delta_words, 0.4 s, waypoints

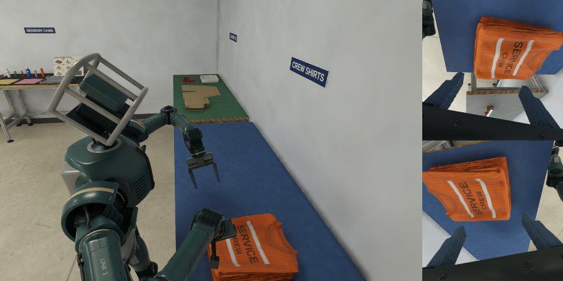R 32 654 542, 14 87 48, -96 24 -15, 90. L -11 653 832, 29 86 -42, 96 -25 15, 90. Base. Camera 1756, 1 47 88, 100 -1 0

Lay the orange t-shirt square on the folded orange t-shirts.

R right 23 up 65 near 16 tipaway 6 ccw 2 tipleft 1 open 20 L right 17 up 65 away 23 tipnear 6 cw 2 tipright 1 open 20 B500500500
